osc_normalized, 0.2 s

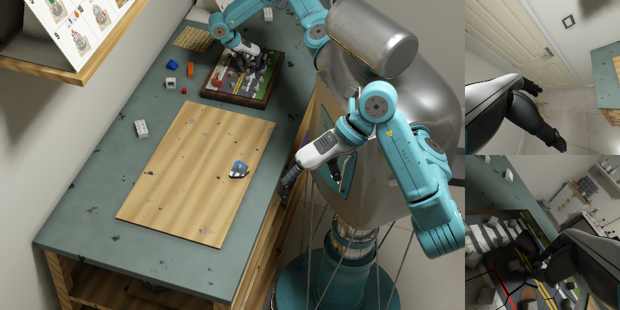R 118 -617 50, 0 0 -100, -96 29 -1, 8, tips 15 30 125, 15 62 126, 7 44 72. L 387 310 532, 0 0 -100, -100 0 0, 96, tips 15 12 123, 21 -106 124, 4 -106 125. Base. Camera 865 1055 1509, -27 -64 -72, -93 37 2

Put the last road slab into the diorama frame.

[0.000, 0.000, 0.000, 0.000, 0.000, 0.000, 0.79, 0.000, 0.000, 0.000, 0.000, 0.000, 0.000, 0.000, 0.001, 0.008, 0.000, 0.000, 0.000, 0.000, 0.000, 0.000, -1.00, 0.000, 0.000, 0.000, 0.000, 0.000, 0.000, 0.000, 0.000, 0.000, 0.000, 0.000, 0.000]
